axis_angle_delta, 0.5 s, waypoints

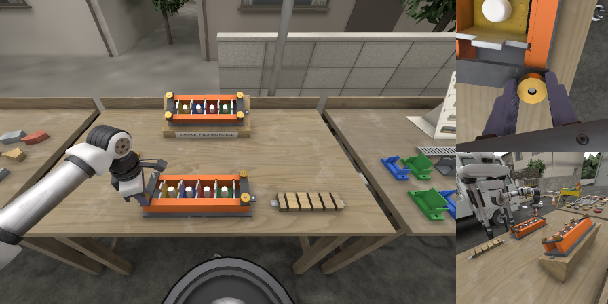R 539 256 91, 0 0 -100, -93 -37 0, 29. Base. Head 0 45. Camera 251 0 573, 71 0 -71, 0 -100 0

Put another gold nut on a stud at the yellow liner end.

rotation: -0.01 0.00 -1.00 63.8; gripper: 2.4
base: 0.0 -0.1 0.0
